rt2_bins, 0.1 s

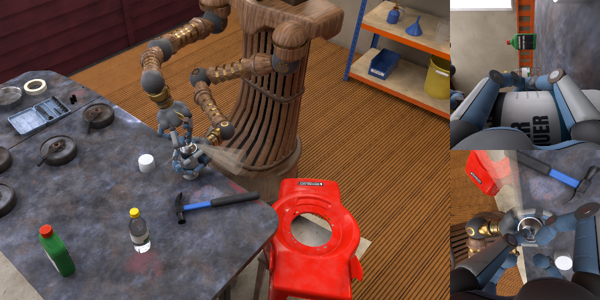R 673 284 924, -25 29 -92, 62 -69 -38, 13, tips 0 2 178, 34 0 132, 0 34 132, -34 0 132. L 742 287 818, 100 8 -3, 3 -70 -71, 2, tips 0 10 170, 9 1 170, 0 -12 170, -10 1 169. Camera 1372 1265 2064, -48 -52 -71, -74 67 0

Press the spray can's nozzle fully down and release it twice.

0 128 128 129 128 128 128 236 128 128 128 128 128 128 128 128 128 128 128 128 128 128 128 128 128 128 255 128 128 128 128 128 128 128 128 128 128 128 128
